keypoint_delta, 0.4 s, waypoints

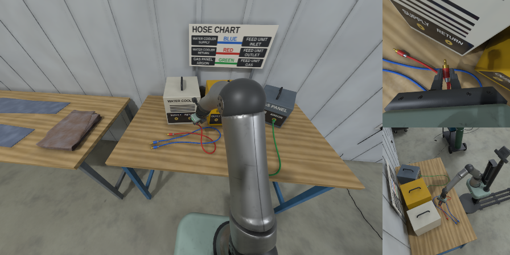R 33 575 617, -19 90 39, 80 -9 59, 16. Camera 1516, 0 71 70, 100 0 0

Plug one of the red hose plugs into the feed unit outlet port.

R611515491542497529523503492
